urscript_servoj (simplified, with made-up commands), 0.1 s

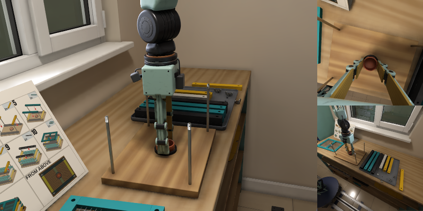R joints 4 45 129 -4 6 -36, 606 -42 57, -1 -1 -100, 59 -81 0, 54. Torso joints 252. Base. Camera -2 492 492, 71 -60 -37, -66 -75 -5
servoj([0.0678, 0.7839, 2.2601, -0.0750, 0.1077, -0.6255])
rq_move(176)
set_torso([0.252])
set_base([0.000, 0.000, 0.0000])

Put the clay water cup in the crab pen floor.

servoj([0.0735, 0.7850, 2.2610, -0.0273, 0.1058, -0.6798])
rq_move(180)
set_base([0.000, 0.000, 0.0008])
